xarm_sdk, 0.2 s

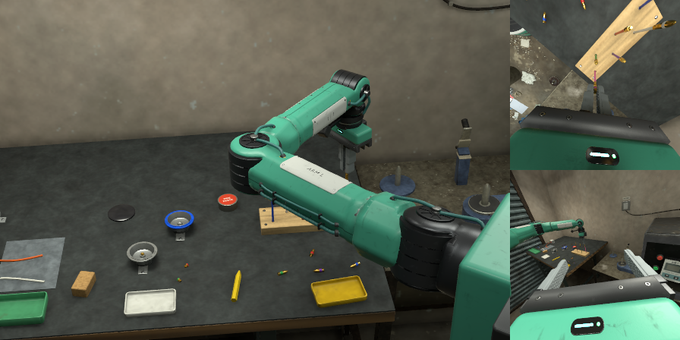R 467 -104 393, 29 96 -7, 96 -28 4, 110. L 537 636 145, 0 0 -100, 33 94 0, 7. Camera -932 -113 1280, 68 47 -57, 54 -84 -4
right.set_servo_cartesian([467.4, -104.5, 393.2, 152.2, -85.3, 101.2])
right.set_gripper_position(850)
left.set_servo_cartesian([536.6, 636.0, 145.1, -179.9, 0.1, 160.5])
left.set_gripper_position(54)

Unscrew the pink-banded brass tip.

right.set_servo_cartesian([467.2, -104.6, 393.2, 151.4, -85.4, 102.0])
left.set_servo_cartesian([536.7, 636.0, 146.6, -179.8, 0.1, 136.0])
left.set_gripper_position(170)
